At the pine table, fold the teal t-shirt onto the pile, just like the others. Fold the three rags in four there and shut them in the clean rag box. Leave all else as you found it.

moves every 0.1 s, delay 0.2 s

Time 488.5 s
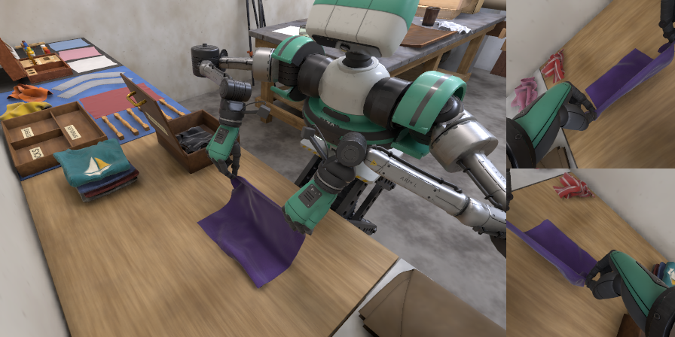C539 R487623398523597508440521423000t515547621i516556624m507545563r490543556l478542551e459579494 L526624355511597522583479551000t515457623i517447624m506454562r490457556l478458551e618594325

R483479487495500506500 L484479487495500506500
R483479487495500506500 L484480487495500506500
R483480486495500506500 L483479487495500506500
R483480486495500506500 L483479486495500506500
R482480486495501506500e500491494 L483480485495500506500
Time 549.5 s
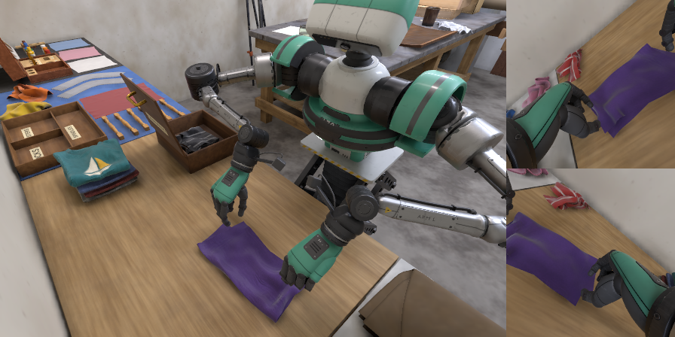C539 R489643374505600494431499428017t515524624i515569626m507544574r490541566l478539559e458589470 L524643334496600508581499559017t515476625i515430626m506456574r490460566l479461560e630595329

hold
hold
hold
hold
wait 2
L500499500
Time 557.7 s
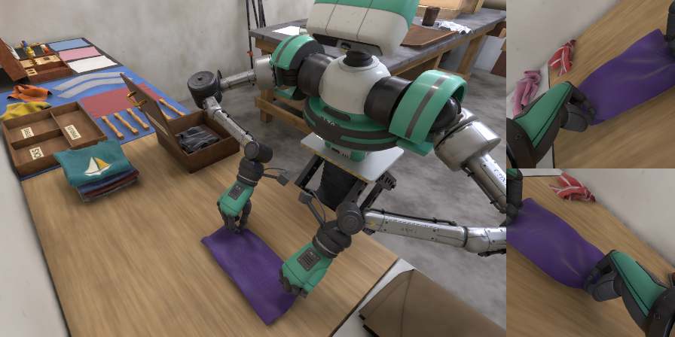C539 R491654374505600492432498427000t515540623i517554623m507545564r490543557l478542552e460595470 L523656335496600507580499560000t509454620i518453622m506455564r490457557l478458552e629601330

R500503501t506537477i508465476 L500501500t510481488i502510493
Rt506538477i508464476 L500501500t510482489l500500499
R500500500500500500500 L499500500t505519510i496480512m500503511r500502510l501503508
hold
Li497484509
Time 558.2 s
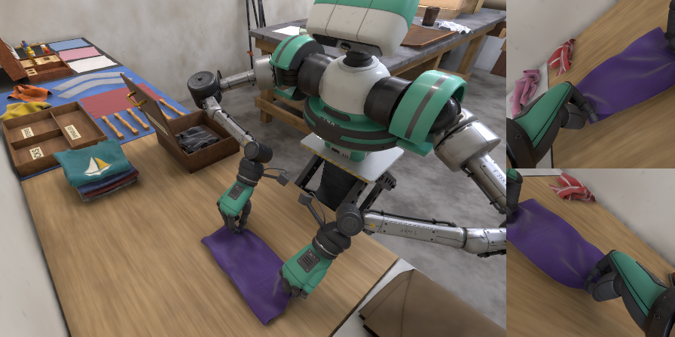C539 R491654374505600492432498427000t516541622i517554623m507545563r490543556l478541551e460595470 L523657335496600508580499560000t511441614i521468613m506454564r490457556l478458551e629602330

Lt505512506i498492504r500500502
L501502500t506511505
Lt507509505i499494502
Lt507506505
L501502500
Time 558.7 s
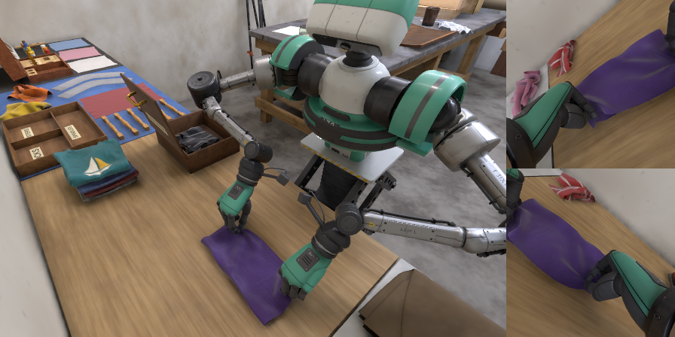C539 R491654375505600492432498427000t516541622i517554623m507545563r490543556l478541551e460595470 L522656335496600507580499560000t508448620i518459622m506457574r490459566l479461559e628602330

L502498500t507505504i499494503
L502493499m500501500
L501486499
L501482499t508501502
L501484499t508504502i499493502
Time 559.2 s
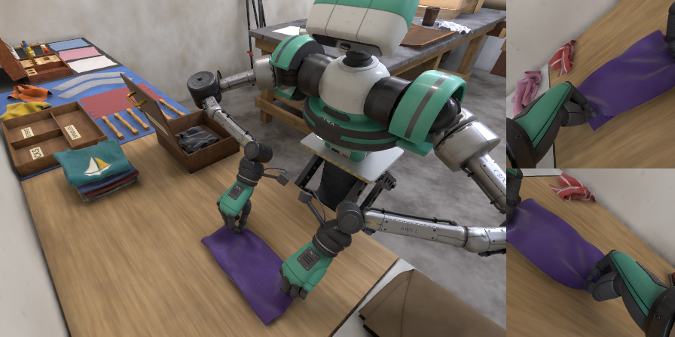C539 R491654374505600492432498427000t515541622i517554623m507545563r490543556l478541551e460595470 L523655335496600507580499560000t507451623i518457623m506455575r490459566l479461559e629601330

L501487499t508503501i499494502
L501490499t508509501i498489503
L501492499t508507502i498492503
L501492499t508512502i498486503
L502492499t507509502i499489503
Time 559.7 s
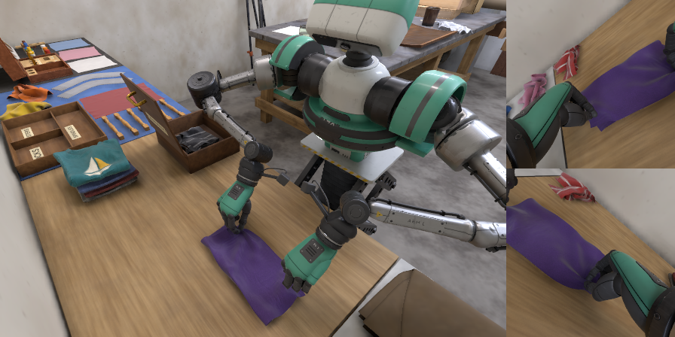C539 R491654374505600492432498427000t516541622i517554623m507545563r490543556l478541551e460595470 L523647334496600508580499560000t507452622i518456623m506456574r490459566l479461559e629598330

L502493498t507514502i498483503
L502495499t506510503i499487504
L502497499t506514503i499483504
L503497498499501501500t502505501i500495501
Lt501508500i499492500
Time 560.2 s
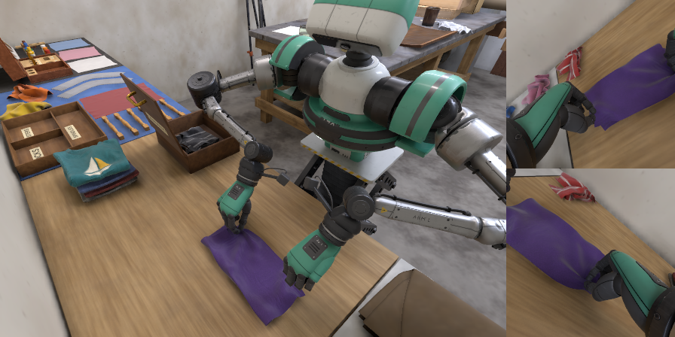C539 R491654374505600492432498427000t516541622i517554623m507545563r490543556l478541551e460595470 L524643334496600508580499560000t512463623i517444625m506456574r490459566l479461559e630596329

L502499499500500500500t500509500i498491500
Lt500507500
Lt501503500i499497499
Lt501501500
hold
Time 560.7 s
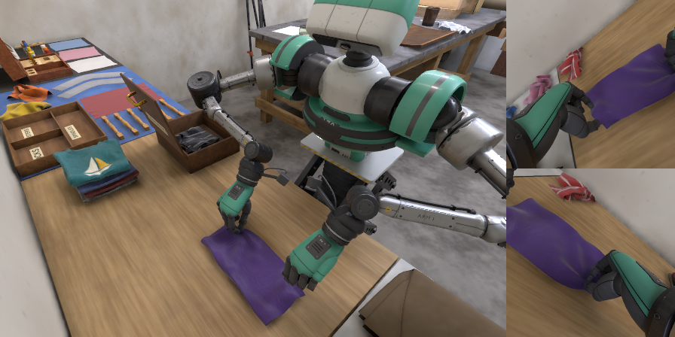C539 R491654374505600492432498427000t516541622i517554623m507545563r490543556l478541551e460595470 L525643333495600507580500560016t514475624i516431626m506456574r490459566l479461559e632595330

L499501500
L498503497500499500500
L496507494500497500500
L494511492500495500500
L494516492501494500500
L496520494500495500500
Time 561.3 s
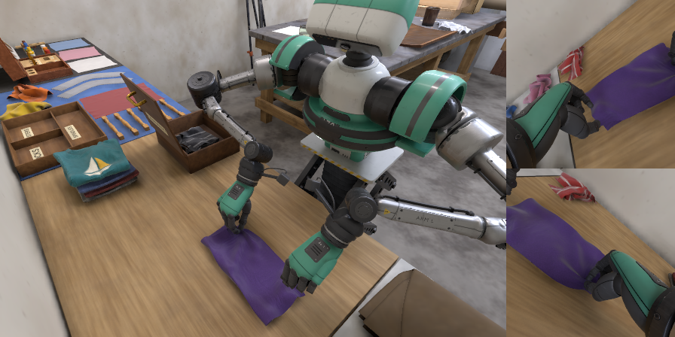C539 R491654374505600492432498427000t516541622i517554623m507545563r490543556l478541551e460595470 L524644332495600507579500561017t515476624i515431625m506456574r490459566l479461559e631596330

L498522497t500499500i500501500
L499516499t500495500i500503500m500500499
L500510500t500499500i499500500m501500500
Lt500495499i500503499m500500499r500500499
Lt500502500i500499500m500500501r500501500
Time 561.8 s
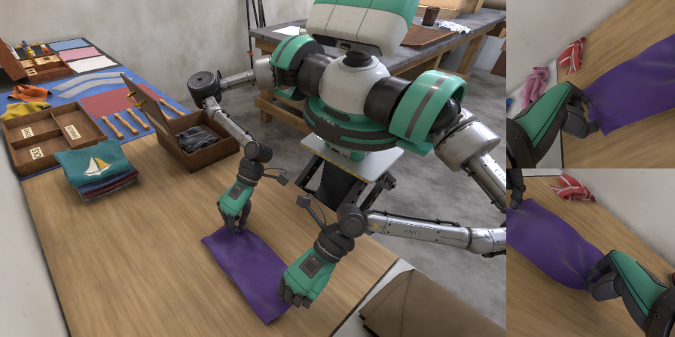C539 R491654374505600492432498427000t516541622i517554623m507545563r490543556l478541551e460595470 L523654329495600507575499566015t515474624i516433625m506456574r490459566l479461559e629601330

hold
Lt500502501
Lt501492499i501506499m500500499r500499499
Lt500498500i499500500m500500499r500499500
Lt500494499i500503500
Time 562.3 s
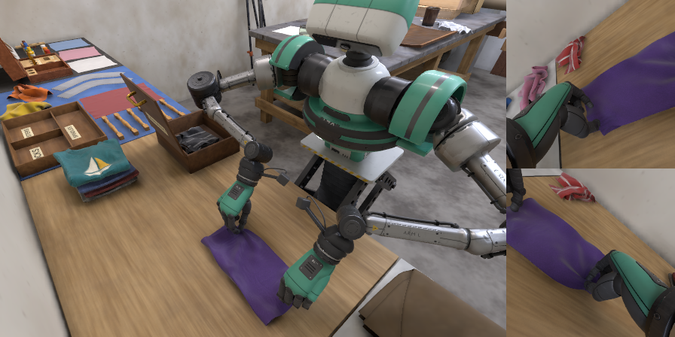C539 R491654374505600492432498427000t516541622i517554623m507545563r490543556l478541551e460595470 L523655329495600507575500566015t515474624i515432625m506457575r490460566l479461559e629601330

Lt501486496i502512497m500500498r500500498l500499498
Lt500500501i500502501m500500501r500501500l500499500
Lt500495499i500505499m499500500r500500499
Lt501485494i502514494m500500498r500499498l500500498
Lt499503501i499498501m500500501r500500501l500501501
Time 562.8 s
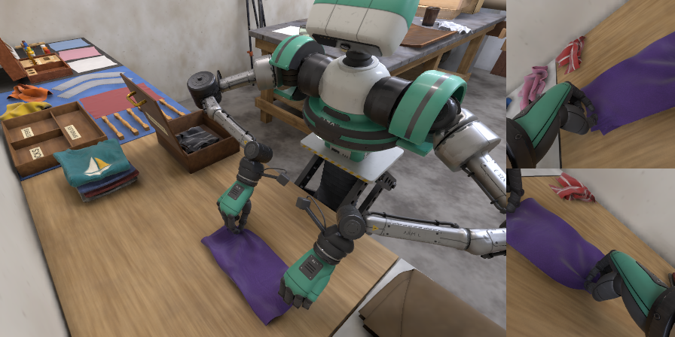C539 R491654374505600492432498427000t516541622i517554623m507545563r490543556l478541551e460595470 L523655329495600507575500566000t516462622i517441623m506457573r490460565l479461558e629601330

Lt500502501i499499501m500500501r500500501l500501500
Lt499509503i498493503m500500502r500500502l500500502
Li500497501
Lt500503501i500499501
Lt501490498i501508498m500500499r500500499l501500499
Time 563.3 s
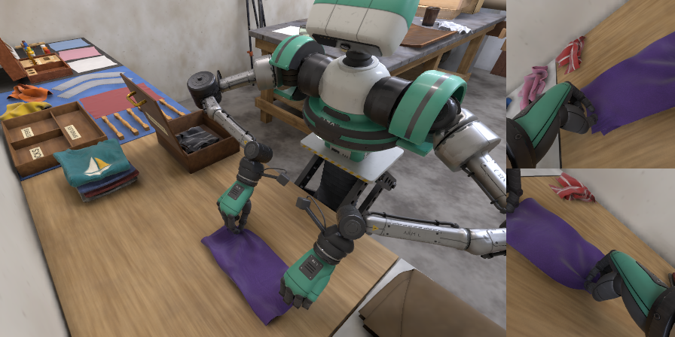C539 R491654374505600492432498427000t516541622i517554623m507545563r490543556l478541551e460595470 L523655329495600507575500566000t515463623i516442624m506457574r490460565l478461559e629601330

Lt502480493i503517493m500500497r500500497l501500497
Lt503477491i504520491
Lt504475487i505524487m500500497r500500497l501500497
Lt504472484i502527484m500500497r500500497
Lt499506503i494496503m500500503r500500503l500500503
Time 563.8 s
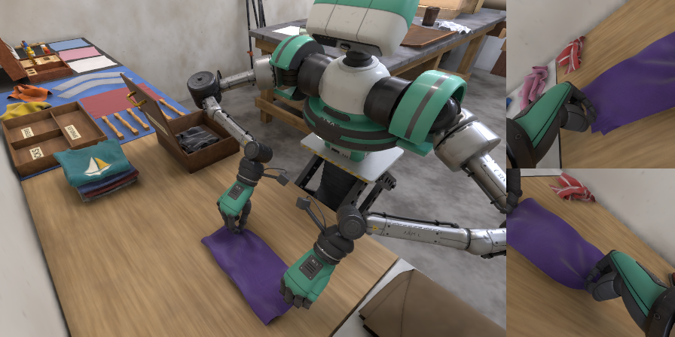C539 R491654374505600492432498427000t516541622i517554623m507545563r490543556l478541551e460595470 L523655329495600507575500566000t516457622i520448623m506457572r490459563l479461557e629601330

Lt503496499i499504498m500500503r500500503l499500503
Lt502506503i498495502m500500503r500500503
R500500500 Li499497501m500500502r500500502l500500501
Lm500500501
Lt501501500
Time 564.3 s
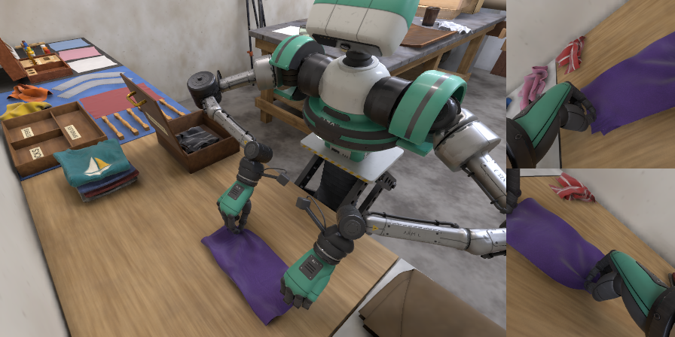C539 R491654374505600492432498427000t516541622i517554623m507545563r490543556l478541551e460595470 L523655329495600507575500566000t513458623i517447624m506457573r490460565l479461559e629601330

L500498500500499500500t501502500i500499500
R500498500499498499500 L501494500500497500500
R499497501498497497500 L501490501499495500500t500504500i500496500
R499496501496495496500 L502486501499492499500
R499496501496494495500 L502485501499489499500t500503500
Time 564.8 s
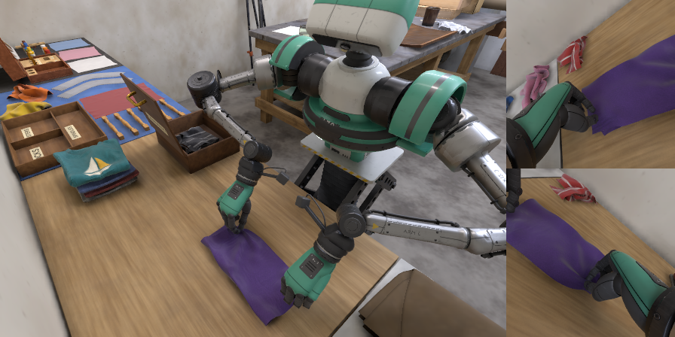C539 R491654374506599492433498426000t515541622i517554623m507545563r490543556l478541551e460595470 L523653329494600506573500568000t515463625i516443625m506457574r491460566l479461559e629601330

R499496501497494495500 L503488501499487499500t500503500i499497500
R500497501497495496500 L502493501499486499500t500504500i499496500
R500498500497495497500 L502495501499485499500
R500498500498495497500 L502496501499485499500t500503500i499497500
R499498500498496497500 L502497501499485499500t500503500i500497500
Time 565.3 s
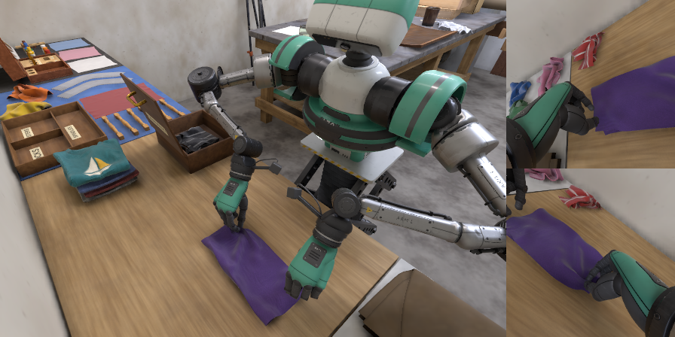C539 R491652375515598487441498420000t515541622i517554623m507545563r490543556l478541551e459594477 L524647330495600504556500583006t515469624i515438625m506457574r491460566l479461559e625602329

R500498500498496497500 L502497502500485498500t500503500i500497500
R500499500498496497500 L502498502500485498500t500503500i500497500
R499499501498496497500 L502499501499485499500t500503500i499497500
R499500501498496498500 L501500501499485499500t500503500i499497500
R500500500498497498500 L501500501500485498500t500503500i500497500
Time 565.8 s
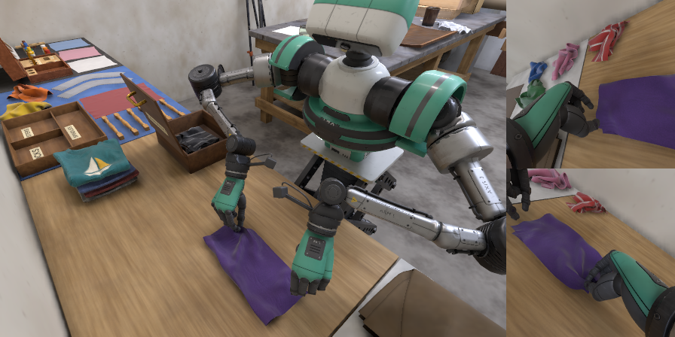C539 R491651374520597485446498416000t515541622i517554623m507545563r490543556l478541551e459593481 L525646330496600502533500594012t515473624i515434625m506457574r491460566l479461559e618607329

R500500500499498498500 L500502500501485498500e482506501
L500504500501485498500t500502500i500498500
R500500500499498499500 L500506500500485498500
R500500500499498499500 L500506501500486498500i500498500e485506503
L500505501500489499500i500499500e488495498
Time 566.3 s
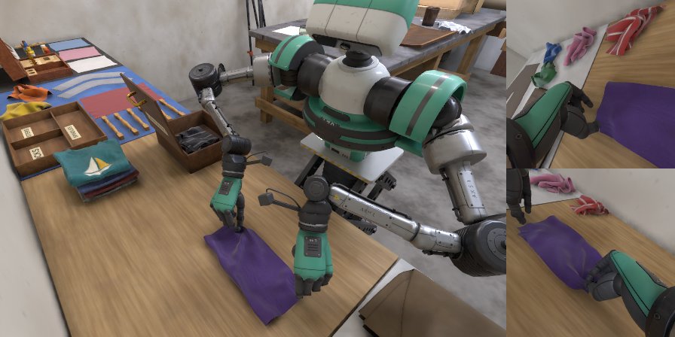C539 R491651375524596484451498413000t515542622i517554623m507545563r490543556l478541551e459593484 L526647331498600501503499600018t514477624i515430625m506457574r491460566l479461559e609611330

R500500500500499499500 L501504500500493499500e492488494
L501502499500496499500e496492496
Le499497499
hold
hold
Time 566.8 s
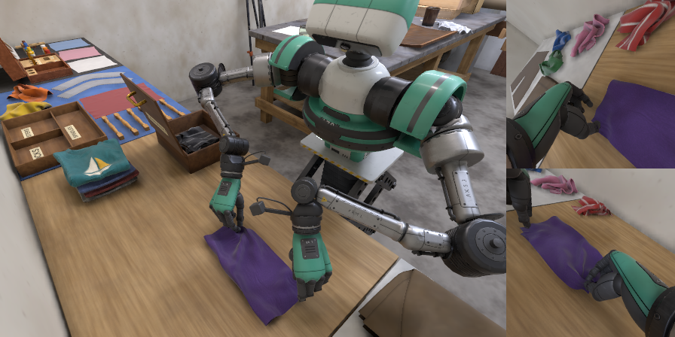C539 R491651374526595484453498412000t515542622i517554623m507545563r490543556l478541551e459593484 L526649331500600501488499599019t514477624i515429625m506457574r491460566l479461559e603610329

hold
L500503500500501500500
L499507499501502500500
L499508499501503500500
L500508499500503500500
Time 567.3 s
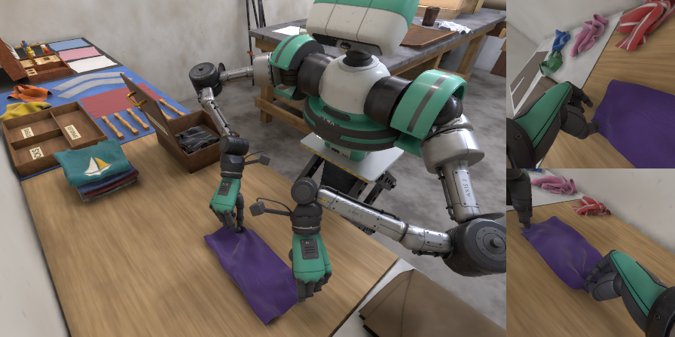C539 R491652375526595484453498412000t515542622i517554623m507545563r490543556l478541551e459593484 L526650331500600501489499599019t514477624i515429625m506457574r491460566l479461559e604610329

L500507498500503500500
L499507498
hold
L500502501500501500500
hold
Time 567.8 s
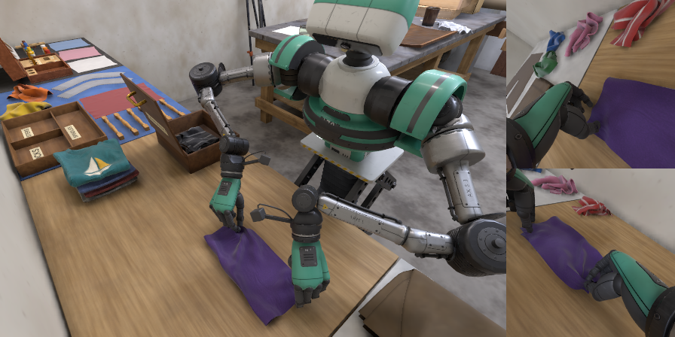C539 R491651375526595484453498412000t515542622i517554623m507545563r490543556l478541551e459593484 L525654330500600502493498600019t514477624i515429625m506457574r491460566l479461559e605610330

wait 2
L500500500
L500502500
L500503500
L500503500
L500503500t501501500
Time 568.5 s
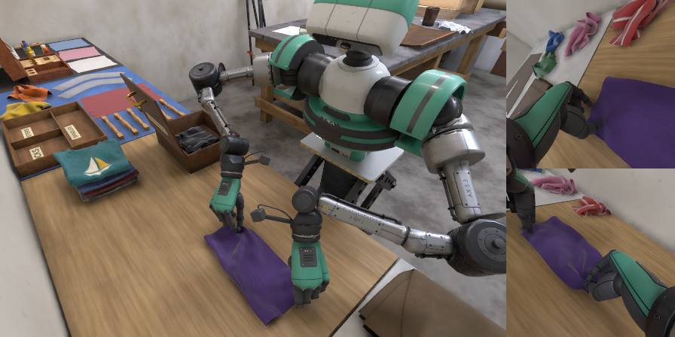C539 R491651375526595484453498412000t515542622i517554623m507545563r490543556l478541551e459593484 L525655330500600502494498600019t514477624i515429625m506457574r491460566l479461559e605611330

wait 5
Lt502501500
hold
hold
Lt501497500i500503500
Lt501486497i501513497m500500498r500500498l500500498
Lt502476493i503523493m500500497r500500497
Lt502477493i503522493m500500497l501500497
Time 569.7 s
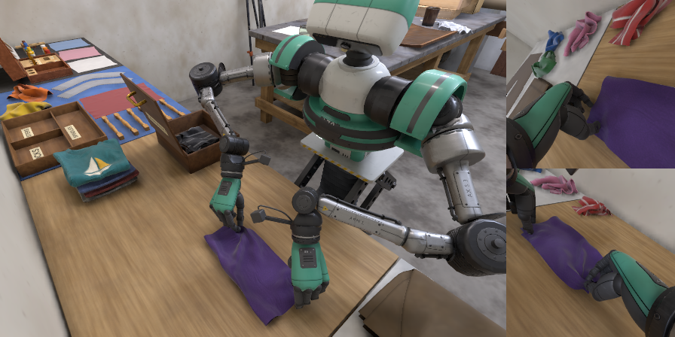C539 R491651375526595484453498412000t515542622i517554623m507545563r490543556l478541551e459593484 L525655330500600502494498600020t515478624i515429625m506457574r491460566l479461559e605611330

Lt502483494i503515494m500500497r500500497
L501501500t501491498i501508498m500500497r499500497l501499498
L501502500t500496500i500504500m500500497l500500498
L500502500t500499501i500501501m500500497r500500497l500500498
L500503500t500500501i500500501m500500497l500500498
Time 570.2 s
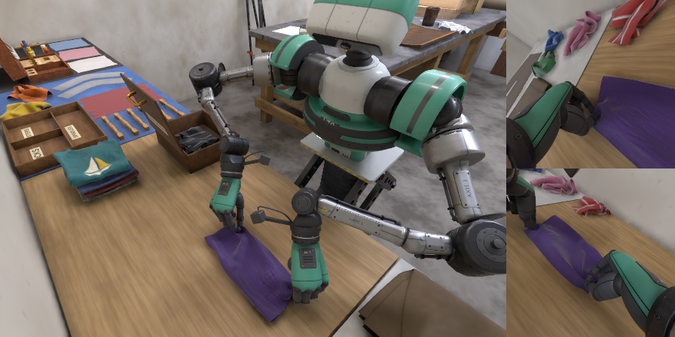C539 R491651375526595484453498412000t515542622i517554623m507545563r490543556l478541551e459593484 L525656330500600502494498600000t516460621i517446622m507457569r490460562l479461556e605611330

Lt500501501i500499501m500500497r500499497l500499498
Lt500502501i499499501m500500499r500500499l500500499
L501503500t500505502i499496501m500500502r500500502l500500502
Lt500509503i499492502m500500504r500501504l500501506
L501503500t500510503i499491502
